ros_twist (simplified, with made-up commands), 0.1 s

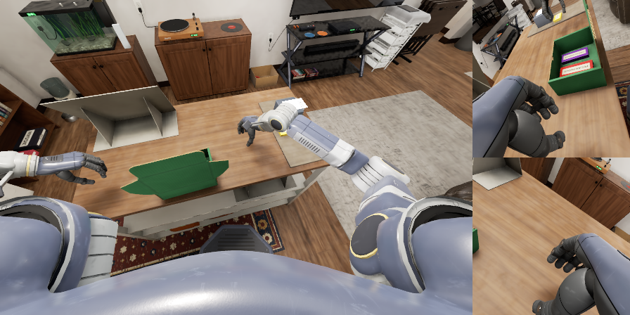R 499 -35 940, -9 21 -97, 91 42 1, 58, tips 15 10 125, 21 83 125, 4 83 125, -12 83 121, -28 86 109. L 295 488 974, -5 -21 -98, -61 78 -13, 26, tips 15 -26 124, 21 -67 125, 4 -67 125, -12 -67 122, -28 -70 109. Base. Head 0 60. Camera 73 2 1483, 51 0 -86, 0 -100 0

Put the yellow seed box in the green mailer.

right_twist: {linear: {x: 0.085, y: -0.145, z: -0.003}, angular: {x: -0.01, y: 0.07, z: -1.19}}
right_gripper: {position: 0.058}
right_thumb: {thumb_x: 0.000, thumb_y: 0.000, thumb_z: 0.000}
right_index: {index_x: 0.000, index_y: 0.000, index_z: 0.000}
right_middle: {middle_x: 0.000, middle_y: 0.000, middle_z: 0.000}
right_ring: {ring_x: 0.000, ring_y: 0.000, ring_z: 0.000}
right_little: {little_x: 0.000, little_y: 0.000, little_z: 0.000}
left_twist: {linear: {x: 0.000, y: 0.000, z: 0.000}, angular: {x: 0.00, y: 0.00, z: 0.00}}
left_gripper: {position: 0.026}
left_thumb: {thumb_x: 0.000, thumb_y: 0.000, thumb_z: 0.000}
left_index: {index_x: 0.000, index_y: 0.000, index_z: 0.000}
left_middle: {middle_x: 0.000, middle_y: 0.000, middle_z: 0.000}
left_ring: {ring_x: 0.000, ring_y: 0.000, ring_z: 0.000}
left_little: {little_x: 0.000, little_y: 0.000, little_z: 0.000}
cmd_vel: {linear: {x: 0.000, y: 0.000}, angular: {z: 0.00}}
head: {pan: 0.00, tilt: 0.00}
